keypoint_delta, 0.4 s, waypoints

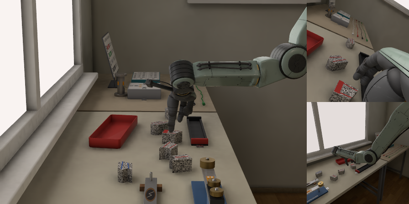R 73 458 1663, -12 96 24, 27 -20 94, 61, tips 19 16 149, 31 96 150, 8 96 150, -13 48 80. Base. Camera 544, 0 23 97, 100 -1 0

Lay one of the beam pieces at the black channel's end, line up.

R496534531499500498498501499t500500500i500500500r500500500
